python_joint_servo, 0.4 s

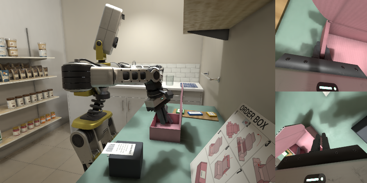R joints 101 57 -100 116 -94 71 -92, 448 -194 140, 26 15 -95, -43 -87 -25, 8. L joints 90 31 -117 118 -139 73 -74, 451 106 22, 56 4 -83, 7 -100 0, 9. Torso joints 449. Base. Camera 539 -848 405, -30 93 -20, 95 31 0
right.servo_j([1.767, 0.988, -1.752, 2.023, -1.636, 1.246, -1.608])
right.gripper.move(0.008)
left.servo_j([1.571, 0.544, -2.038, 2.060, -2.427, 1.267, -1.285])
left.gripper.move(0.009)
torso.move(0.449)
base.move(0.000, 0.000, 0.000)

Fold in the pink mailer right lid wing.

right.servo_j([1.693, 0.928, -1.678, 1.644, -1.258, 1.300, -1.564])
right.gripper.move(0.009)
left.servo_j([1.562, 0.539, -2.043, 2.060, -2.455, 1.272, -1.266])
left.gripper.move(0.005)
